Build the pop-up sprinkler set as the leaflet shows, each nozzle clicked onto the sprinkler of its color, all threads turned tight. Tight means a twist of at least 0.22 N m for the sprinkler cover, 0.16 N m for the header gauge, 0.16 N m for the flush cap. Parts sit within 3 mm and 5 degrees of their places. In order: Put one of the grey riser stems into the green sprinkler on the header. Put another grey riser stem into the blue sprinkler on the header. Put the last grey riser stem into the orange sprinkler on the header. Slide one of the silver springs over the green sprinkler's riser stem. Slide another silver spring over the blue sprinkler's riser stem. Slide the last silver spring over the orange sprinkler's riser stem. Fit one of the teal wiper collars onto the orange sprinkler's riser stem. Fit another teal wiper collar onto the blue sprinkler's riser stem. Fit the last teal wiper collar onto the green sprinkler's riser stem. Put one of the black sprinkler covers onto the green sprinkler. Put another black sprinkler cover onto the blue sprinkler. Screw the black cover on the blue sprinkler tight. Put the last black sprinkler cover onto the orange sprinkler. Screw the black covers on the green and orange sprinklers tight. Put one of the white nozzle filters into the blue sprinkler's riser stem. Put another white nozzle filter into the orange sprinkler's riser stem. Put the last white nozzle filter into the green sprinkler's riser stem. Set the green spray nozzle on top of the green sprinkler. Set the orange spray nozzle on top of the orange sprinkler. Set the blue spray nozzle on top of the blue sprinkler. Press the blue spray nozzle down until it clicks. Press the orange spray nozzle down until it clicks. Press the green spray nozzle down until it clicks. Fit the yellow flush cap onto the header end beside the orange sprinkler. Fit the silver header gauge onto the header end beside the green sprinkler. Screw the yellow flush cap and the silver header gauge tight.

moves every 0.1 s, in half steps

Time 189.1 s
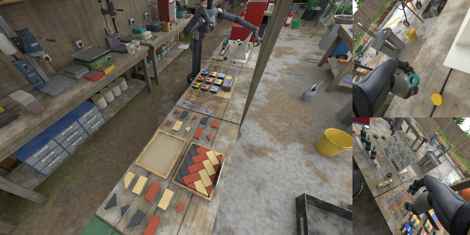C547 R588638721500600501600500507027t515526624i523568626m507568625r490540566l479539559e524646752 L783728833501600500450500587033t515479624i524430625m506430625r491460559l479460553e724662912

L430450543499536502500
L425452545499538502500r499499498l500499498
L423456544499538502500e486472575
L423456544499538502500e485468568
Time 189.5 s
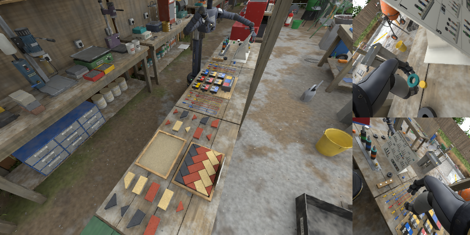C547 R588638721500600501600500507027t515526624i523568626m507568625r490540566l479539559e524646752 L767718843501600499476501597033t515479624i524430625m506430625r490459557l479459551e721657931

L423458544502538501500r500498499l500499499
L421458539502538501500
L420458536501538503500
L419456534499538502500
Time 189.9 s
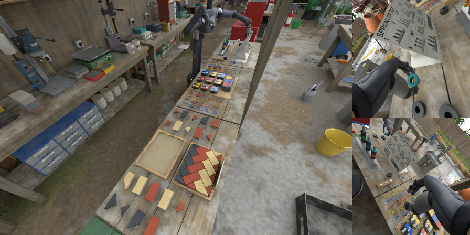C547 R588638721500600501600500507027t515526624i523568626m507568625r490540566l479539559e524646752 L750708851501600500504500600033t515479624i524430625m506430625r490458556l478458551e717650943

L417456528499538502500
L414456525501538503500
L414456520501538503500
L416456517501538503500
